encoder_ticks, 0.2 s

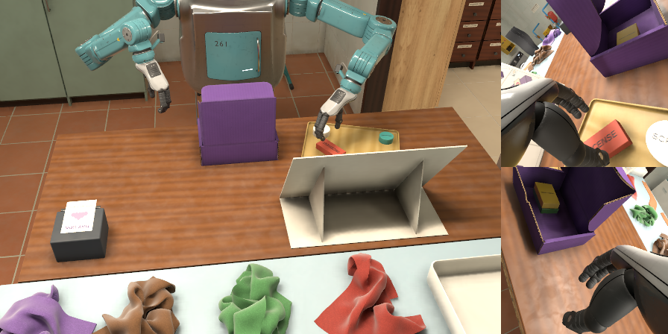R joints 69 50 -38 115 74 -101 17, 470 -243 987, -22 -14 -97, 80 54 -26, 50, tips 15 14 124, 22 79 125, 4 79 125. L joints 79 59 -66 92 94 -62 -23, 563 280 922, -1 0 -100, -64 77 0, 64, tips 15 -7 125, 21 -86 126, 4 -86 126. Torso joints 248. Base. Camera 1879 -30 1866, -77 4 -63, 5 100 0
2831,2613,1621,3359,2893,894,2244,50,15,14,124,22,79,125,4,79,125,2952,2717,1294,3091,3112,1348,1787,64,15,-7,125,21,-86,126,4,-86,126,248,0,0,2048

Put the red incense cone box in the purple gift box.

2830,2614,1621,3360,2894,894,2245,50,15,14,124,22,79,125,4,79,125,2951,2699,1303,3031,3150,1327,1687,64,15,-7,125,21,-86,126,4,-86,126,248,0,0,2048
